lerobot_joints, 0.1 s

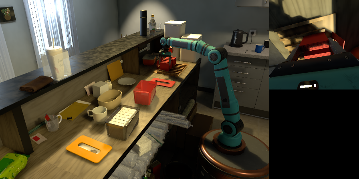R joints 22 17 75 0 88 68, 773 -295 95, 0 0 -100, 100 -1 0, 92. Base. Camera 90 1648 774, 42 -80 -43, -89 -46 -2
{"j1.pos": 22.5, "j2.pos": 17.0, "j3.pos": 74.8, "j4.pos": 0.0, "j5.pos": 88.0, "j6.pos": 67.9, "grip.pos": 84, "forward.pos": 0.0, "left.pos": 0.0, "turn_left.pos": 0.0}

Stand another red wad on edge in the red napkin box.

{"j1.pos": 22.5, "j2.pos": 17.0, "j3.pos": 74.8, "j4.pos": 0.0, "j5.pos": 87.9, "j6.pos": 68.0, "grip.pos": 78, "forward.pos": -0.1, "left.pos": 0.0, "turn_left.pos": 0.0}
